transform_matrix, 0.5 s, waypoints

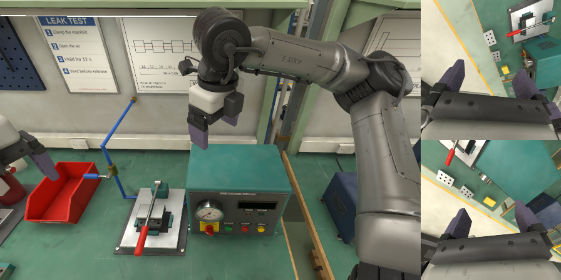R 375 -372 483, 7 -6 -100, -16 -99 4, 86. L 521 -73 504, 0 0 -100, 0 -100 0, 94. Base. Camera 205 -73 728, 41 -67 -62, -85 -52 0
right matrix: 0.984 -0.165 0.067 0.375 -0.161 -0.985 -0.056 -0.372 0.075 0.045 -0.996 0.483; gripper: 0.086
left matrix: 1.000 0.001 -0.001 0.521 0.001 -1.000 0.000 -0.073 -0.001 0.000 -1.000 0.504; gripper: 0.094
base: 0.000 0.000 0.000

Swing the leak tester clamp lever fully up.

right matrix: 0.776 -0.595 0.210 0.447 -0.551 -0.800 -0.237 -0.271 0.309 0.068 -0.949 0.321; gripper: 0.052
